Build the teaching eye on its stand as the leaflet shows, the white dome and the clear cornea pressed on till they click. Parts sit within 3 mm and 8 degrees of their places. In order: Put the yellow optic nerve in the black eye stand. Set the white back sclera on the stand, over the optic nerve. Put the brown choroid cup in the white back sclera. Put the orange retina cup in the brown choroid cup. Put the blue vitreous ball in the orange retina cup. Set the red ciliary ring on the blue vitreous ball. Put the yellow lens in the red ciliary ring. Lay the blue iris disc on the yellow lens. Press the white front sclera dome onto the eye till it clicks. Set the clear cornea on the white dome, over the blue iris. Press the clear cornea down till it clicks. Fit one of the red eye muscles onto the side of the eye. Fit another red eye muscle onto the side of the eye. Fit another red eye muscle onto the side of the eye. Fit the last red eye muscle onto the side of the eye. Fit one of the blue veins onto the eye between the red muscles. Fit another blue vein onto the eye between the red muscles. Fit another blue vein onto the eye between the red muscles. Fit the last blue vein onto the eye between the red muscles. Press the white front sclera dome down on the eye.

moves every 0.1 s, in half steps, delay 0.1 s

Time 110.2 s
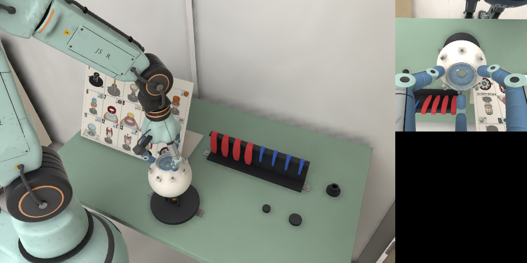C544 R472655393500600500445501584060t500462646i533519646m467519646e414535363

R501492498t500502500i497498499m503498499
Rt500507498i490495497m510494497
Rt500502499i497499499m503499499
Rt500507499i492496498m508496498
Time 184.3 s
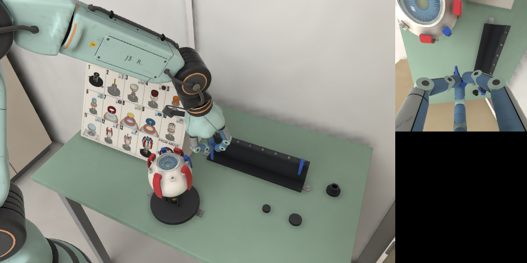C544 R499646394517598514578478558007t500491643i512504644m488504645e421540353

R390476487498526503500
R387490488498524503500
R390508487501522503500
R393522487501520503500i491500496
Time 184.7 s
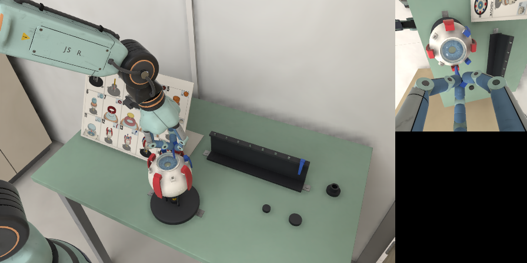C544 R475641390518598509589479542007t500492643i512504644m488504645e402535343

R412538489499516502500
R433548493499512502500
R470548502t500501499
R501542506501502503500t501500500i493500498m508499497
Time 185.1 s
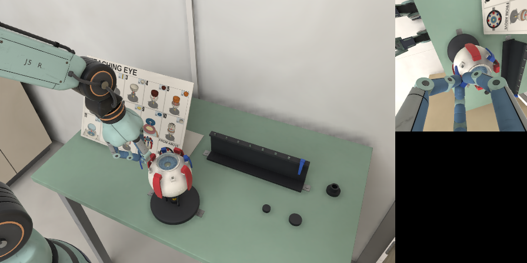C544 R455649388519598507593480530007t500492643i512504644m487504645e394534335

R519534507t500499500i494501498m507499497
R523526508t500498501m506499498
R516514505m506499498
Ri494499498m507499497
